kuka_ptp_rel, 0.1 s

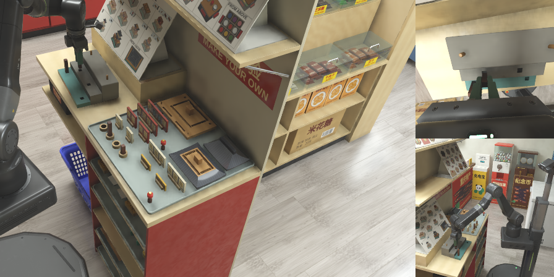R joints -39 48 69 0 62 54, 556 316 96, 0 -1 -100, -25 -97 1, 12. Torso joints 487. Base. Camera -240 -1009 1179, 57 44 -69, 70 -70 12

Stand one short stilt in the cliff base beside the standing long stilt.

PTP_REL {A1 0.07, A2 0.22, A3 0.21, A4 0.20, A5 -0.56, A6 0.09}
GRIP(0.0)
